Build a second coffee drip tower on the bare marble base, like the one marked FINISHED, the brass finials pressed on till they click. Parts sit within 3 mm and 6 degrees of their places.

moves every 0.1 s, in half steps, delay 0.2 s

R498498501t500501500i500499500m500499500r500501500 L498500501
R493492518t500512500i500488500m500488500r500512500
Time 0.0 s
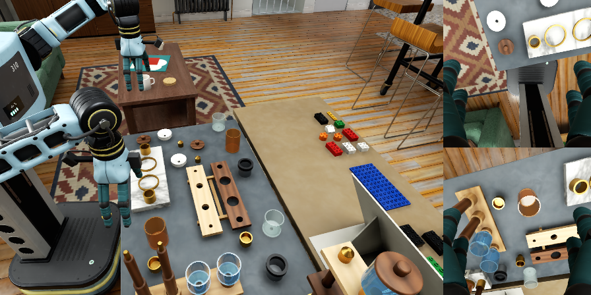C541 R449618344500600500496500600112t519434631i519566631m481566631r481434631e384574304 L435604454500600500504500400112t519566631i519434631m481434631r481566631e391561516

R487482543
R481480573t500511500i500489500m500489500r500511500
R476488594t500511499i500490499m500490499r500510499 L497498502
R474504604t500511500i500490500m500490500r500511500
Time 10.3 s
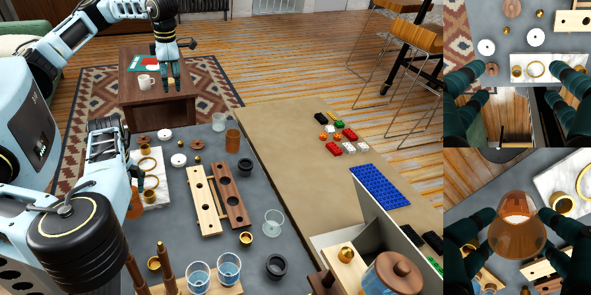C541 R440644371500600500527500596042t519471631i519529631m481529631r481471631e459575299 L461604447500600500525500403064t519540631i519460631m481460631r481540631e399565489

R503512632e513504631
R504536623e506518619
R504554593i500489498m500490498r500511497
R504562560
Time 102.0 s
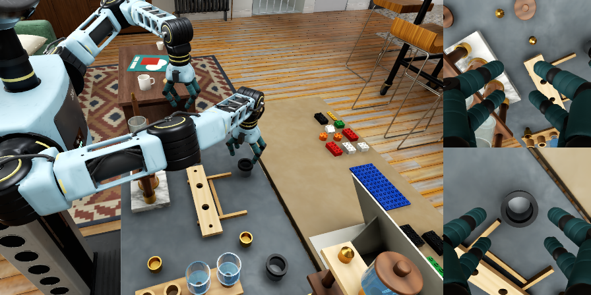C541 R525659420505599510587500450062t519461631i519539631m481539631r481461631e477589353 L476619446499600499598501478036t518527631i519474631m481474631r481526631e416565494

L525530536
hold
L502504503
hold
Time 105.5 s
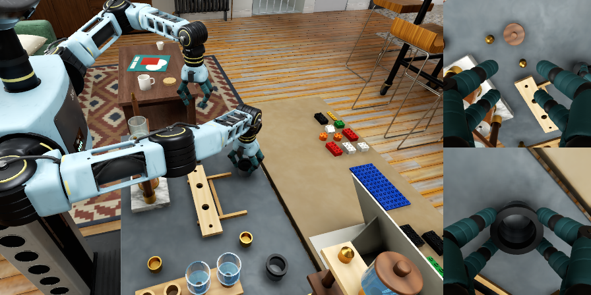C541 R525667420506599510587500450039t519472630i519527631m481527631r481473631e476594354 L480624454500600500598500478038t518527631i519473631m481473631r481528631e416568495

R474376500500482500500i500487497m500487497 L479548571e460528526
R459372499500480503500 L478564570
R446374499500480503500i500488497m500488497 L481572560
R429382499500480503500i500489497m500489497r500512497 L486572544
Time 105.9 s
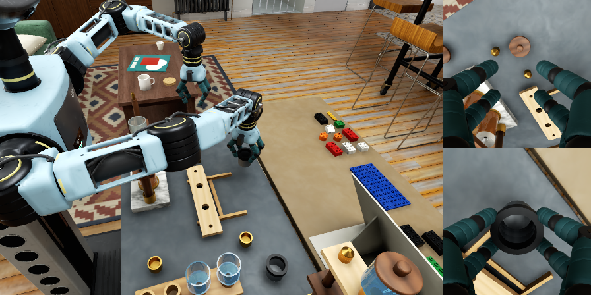C541 R521648420506599511591499459038t519472630i519527631m481527631r481473631e478581349 L477632466500600499598500478038t518527631i519473631m481473631r481528631e408573500

R417390501498478501500t500506499i500489498r500511498 L491562527
R404400500498478501500i500490498m500490498e490434470 L494540512
R394410501498478501500e487438477
R386420502500478503500r500510498e485444481
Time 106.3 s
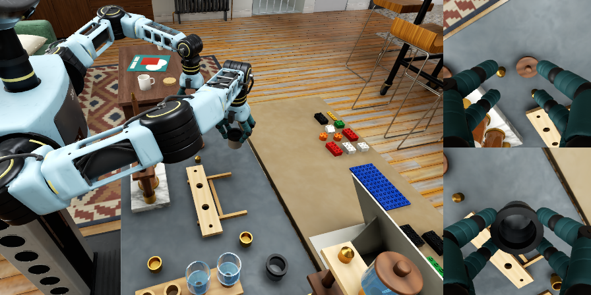C541 R508628420504599511595499470039t519472630i519527631m481527631r481473631e478569342 L475643472500600499598500478038t518527631i519473631m481473631r481528631e405577502

R381430503500478503500
R376440502500478503500t500505499i500491498m500491498
R371448503500478503500
R368456503500478503500r500509498e481466505
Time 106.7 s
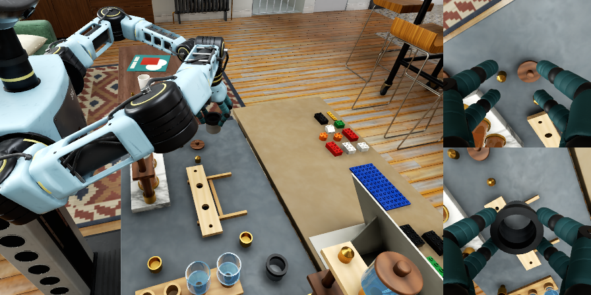C541 R488616421503599512599499483039t519472630i519527631m481527631r481473631e476560338 L475644472500600500598500478038t518527631i519473631m481473631r481528631e405578502

R367464504498478501500e479466511
R364472504498480501500e478470517
R362478505498478501500e477474523
R361488503500478503500e476480528
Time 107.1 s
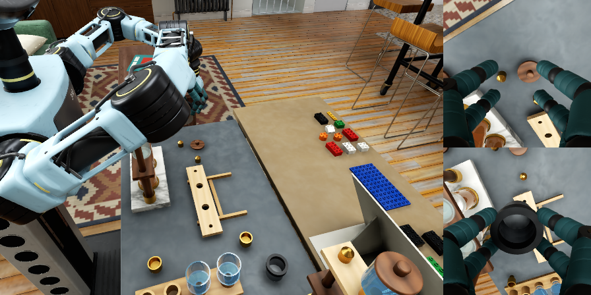C541 R468610422502599512600499494039t519472630i519527631m481527631r481473631e472553339 L475644472500600500598500478038t518527631i519473631m481473631r481528631e405577502

R366496502500480503500e476482534
R383510502500484503500e478488534
R407518501
R443516501500494503500
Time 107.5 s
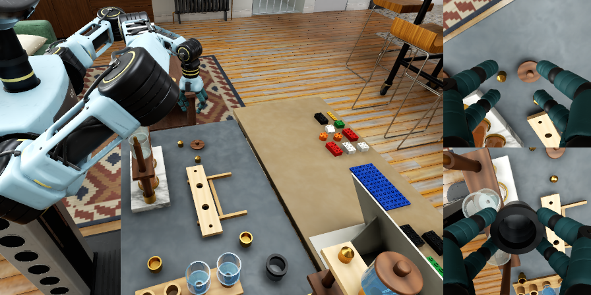C541 R443608423500599511600499507039t519472630i519527631m481527631r481473631e468550344 L475644472500600500598500478038t518527631i519473631m481473631r481528631e405578502

R473508498
hold
R498500497
hold
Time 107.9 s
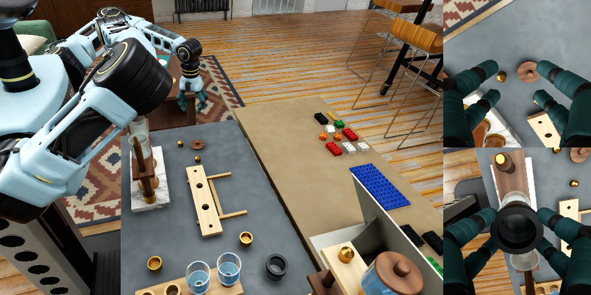C541 R436610423499599511600500510039t519472630i519527631m481527631r481473631e466549347 L475644472500600500598500478038t518527631i519473631m481473631r481528631e406578502

hold
hold
R499502498
R499506498497500500500
R499510498
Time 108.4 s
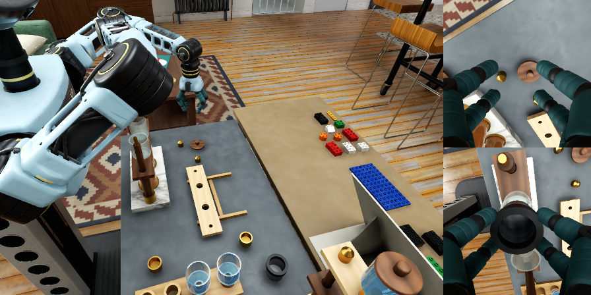C541 R436611423499599511599500510039t519472630i519527631m481527631r481473631e466550347 L475644472500600500598500478038t518527631i519473631m481473631r481528631e405578502

R499512498
R499512498
R498512497
R498512497
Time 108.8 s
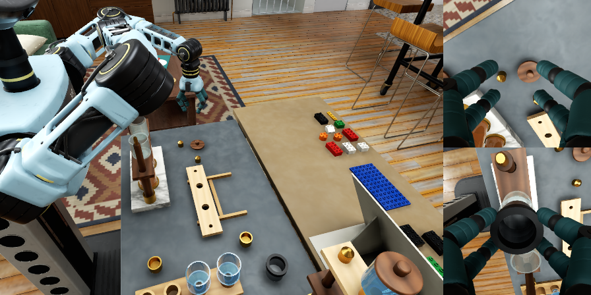C541 R436613423499600510599500510039t519472630i519527631m481527631r481473631e466550348 L475644472500600500598500478038t518527631i519473631m481473631r481528631e405578502

R498514497
R498514497
R498514497
R500512497
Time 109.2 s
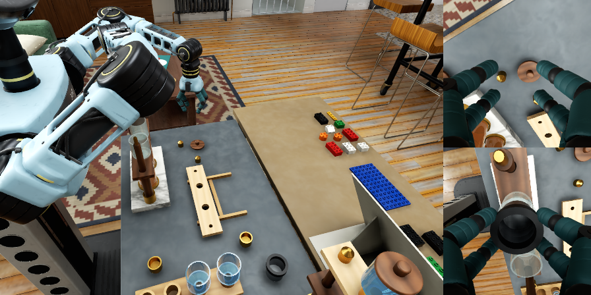C541 R436616423499600510599500510039t519472630i519527631m481527631r481473631e467551348 L475644472500600500598500478038t518527631i519473631m481473631r481528631e405578502

R500512497
R499512498
R499512498
R498512497
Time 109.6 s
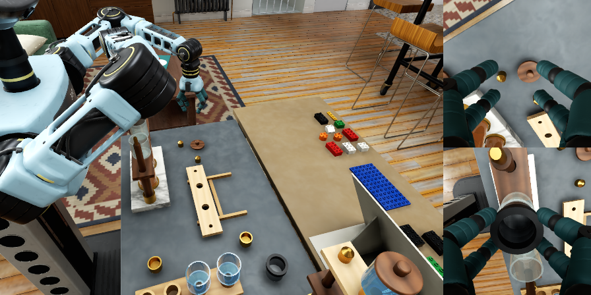C541 R436618423499600510599500510039t519472630i519527631m481527631r481473631e467552348 L475644472500600500598500478038t518527631i519473631m481473631r481528631e405578502

R498512497
R498514497
R499514498
R499514498
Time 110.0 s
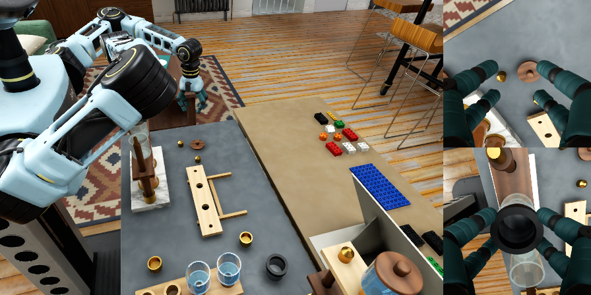C541 R436621423499600510599500510039t519472630i519527631m481527631r481473631e468553349 L475644472500600500598500478038t518527631i519473631m481473631r481528631e405578502

R499512498
R498512497
R499508496
hold
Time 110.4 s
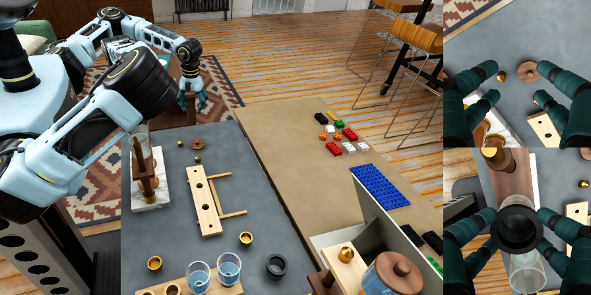C541 R436623423499600510599500510039t519472630i519527631m481527631r481473631e468554349 L475644472500600500598500478038t518527631i519473631m481473631r481528631e405578502

hold
R499500498
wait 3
Rt499503500i501494499m501494499r501506499
Rt500501500i500499500m500499500r500502500
Rt500498500i500502500m500502500r500498500
Rt500497500i500504500m500504500r500496500
Rt500493500i500507500m500507500r500492500
Rt500493500i500507500m500507500r500492500
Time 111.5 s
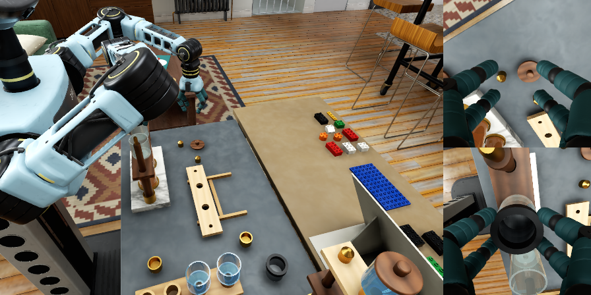C541 R436623423499600510599500510043t519470631i519529631m481529631r481471631e468554349 L475644472500600500598500478038t518527631i519473631m481473631r481528631e405578502

Rt500496500i500505500m500505500r500495500
Rr500498500
hold
hold
